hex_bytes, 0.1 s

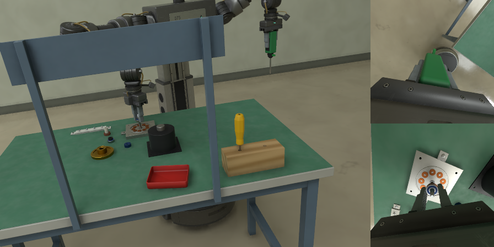R -259 514 1261, 0 100 -1, 70 0 -72, 28. L 405 321 1613, 0 100 0, -87 0 -50, 42. Base. Camera 575, -4 41 91, 99 10 0

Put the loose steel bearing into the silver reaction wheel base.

7FF7FF8127F3815A9BD4B800800800800800800B9E800800800
